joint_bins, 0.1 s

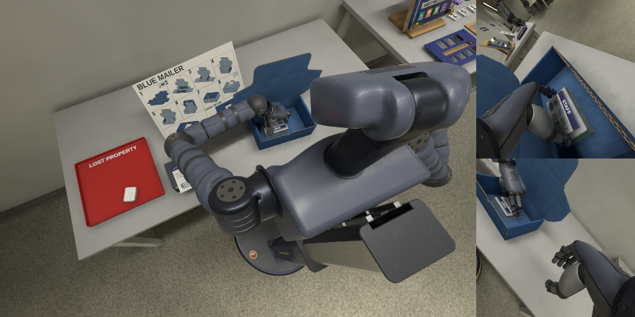R joints -35 37 62 137 80 -92 -18, 278 -420 167, 0 0 -100, 94 34 0, 38, tips 15 20 124, 21 73 125, 4 73 125, -12 74 122, -27 76 109. L joints 60 18 -86 104 62 -53 -14, 397 -104 41, 14 -2 -99, 10 100 -1, 94, tips 15 7 124, 24 -102 126, 6 -102 126, -10 -43 56, -22 -41 51. Torso joints 676. Base. Camera -13 254 880, 35 -15 -92, -41 -91 -1

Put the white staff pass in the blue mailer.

128 128 128 128 128 128 128 101 128 128 128 128 128 128 128 128 128 128 128 128 128 128 128 134 128 129 132 132 125 132 247 128 128 128 128 128 128 128 128 128 128 128 128 128 128 128 128 128 128 128
